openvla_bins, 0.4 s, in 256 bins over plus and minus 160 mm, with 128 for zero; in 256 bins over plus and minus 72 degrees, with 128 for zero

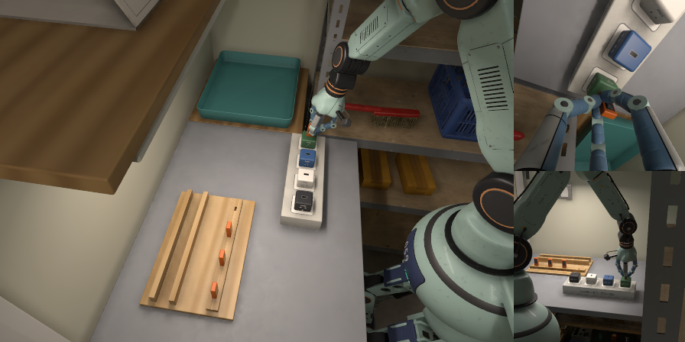R 179 -126 1021, -22 61 76, -97 -24 -9, 1, tips 0 -4 143, 11 3 145, -10 2 145. Base. Camera 1597, 2 -65 -76

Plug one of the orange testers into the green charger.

128 127 127 128 128 128 0 128 120 132 143 134 138 113 134 138 128 128 128
